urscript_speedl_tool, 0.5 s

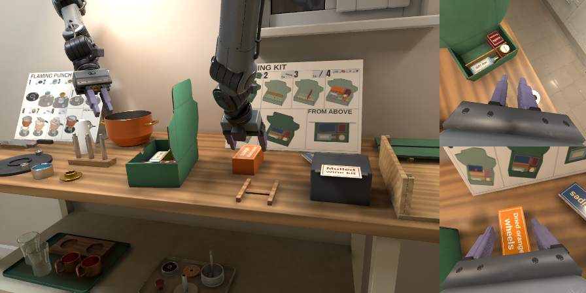R 64 269 862, 20 79 58, 94 0 -33, 77. L -337 156 897, 36 79 -49, -80 0 -60, 25. Base. Camera 336, -2 30 95, 100 6 0

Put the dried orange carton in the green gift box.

speedl(in_tool([-0.012, 0.000, 0.014, 0.01, 0.00, 0.00]), a=5) # right
rq_move(62) # right
speedl(in_tool([0.000, 0.000, 0.000, 0.00, 0.00, 0.00]), a=5) # left
rq_move(188) # left
set_base([0.000, 0.000, 0.000])
